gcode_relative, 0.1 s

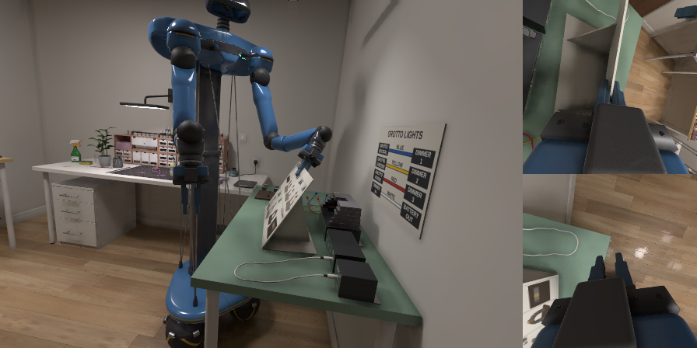R 592 -375 179, 31 -10 -95, -37 -93 -2, 22. L 551 110 243, 8 -64 -76, -56 -66 50, 7. Base. Camera 1199 -622 422, -76 62 -20, 61 79 8

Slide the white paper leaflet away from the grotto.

T2 G91 G1 X-5.9 Y-9.1 Z0.4 A-0.2 B0.0 C-0.1 S0.4
